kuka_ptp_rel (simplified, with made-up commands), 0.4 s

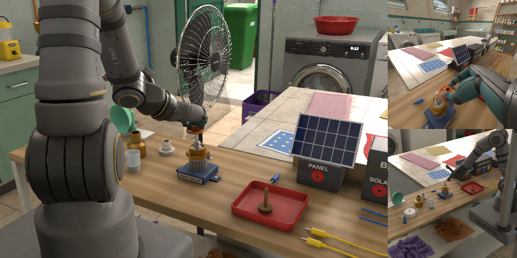R joints -33 12 -7 135 84 -39 14, 481 82 155, 63 25 -74, 37 -93 0, 6, tips 13 26 104, 13 52 105, 6 37 53. Torso joints 575. Base. Camera -226 -348 494, 79 48 -39, 51 -86 -2

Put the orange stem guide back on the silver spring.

PTP_REL {A1 0.62, A2 4.90, A3 0.08, A4 -5.45, A5 0.83, A6 1.17, A7 -0.70}
GRIP(0.0)
